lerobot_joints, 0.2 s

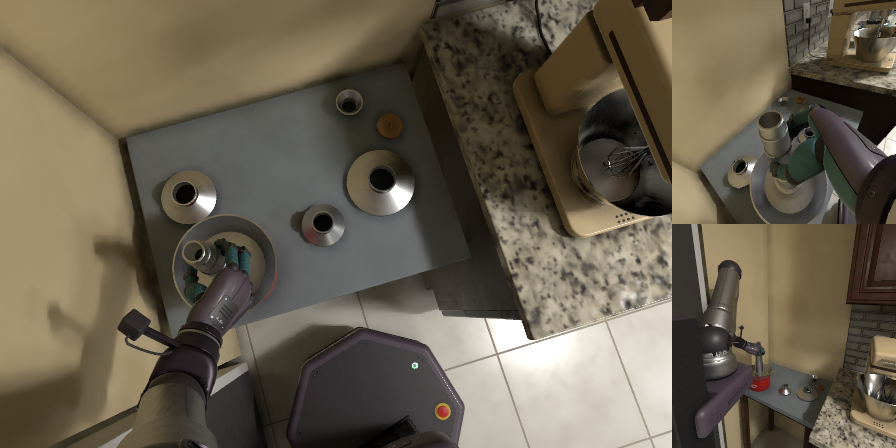R joints -19 43 11 122 80 -58 37, 512 63 1046, 69 6 -73, 9 -100 0, 38, tips 15 18 124, 23 71 125, 6 71 125, -10 43 56, -22 42 51. Torso joints 851. Base. Camera 345 -60 1803, 15 -9 -98, -52 -85 0
{"j1.pos": -19.1, "j2.pos": 43.3, "j3.pos": 11.3, "j4.pos": 121.9, "j5.pos": 80.1, "j6.pos": -58.2, "j7.pos": 37.4, "grip.pos": 40, "thumb_x.pos": 14.7, "thumb_y.pos": 18.1, "thumb_z.pos": 124.3, "index_x.pos": 23.4, "index_y.pos": 71.3, "index_z.pos": 125.3, "middle_x.pos": 5.7, "middle_y.pos": 71.0, "middle_z.pos": 125.1, "ring_x.pos": -10.0, "ring_y.pos": 42.8, "ring_z.pos": 55.9, "little_x.pos": -21.9, "little_y.pos": 41.8, "little_z.pos": 51.0, "t1.pos": 850.7, "forward.pos": 0.0, "left.pos": 0.0, "turn_left.pos": 0.0}

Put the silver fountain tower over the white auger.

{"j1.pos": -19.2, "j2.pos": 44.5, "j3.pos": 11.1, "j4.pos": 121.6, "j5.pos": 79.3, "j6.pos": -58.2, "j7.pos": 38.5, "grip.pos": 24, "thumb_x.pos": 16.9, "thumb_y.pos": 42.2, "thumb_z.pos": 118.4, "index_x.pos": 22.1, "index_y.pos": 58.5, "index_z.pos": 122.3, "middle_x.pos": 5.5, "middle_y.pos": 60.0, "middle_z.pos": 121.1, "ring_x.pos": -10.3, "ring_y.pos": 42.2, "ring_z.pos": 56.0, "little_x.pos": -21.4, "little_y.pos": 41.5, "little_z.pos": 51.0, "t1.pos": 850.8, "forward.pos": -0.1, "left.pos": -0.1, "turn_left.pos": 0.0}
